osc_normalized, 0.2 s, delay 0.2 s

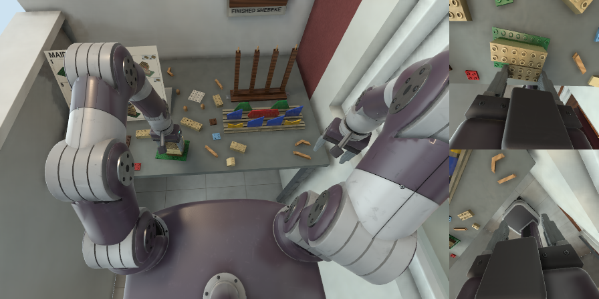R 280 -343 220, 1 0 -100, -58 -82 0, 71. L 416 176 69, 0 0 -100, -15 -99 0, 62. Base. Camera 4 -5 790, 47 -3 -88, -6 -100 0

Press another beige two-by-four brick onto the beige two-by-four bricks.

[-0.003, -0.003, 0.000, 0.000, 0.000, 0.000, -0.50, -0.002, -0.002, -0.015, 0.032, -0.019, 0.002, -0.12, 0.000, 0.000, 0.000]
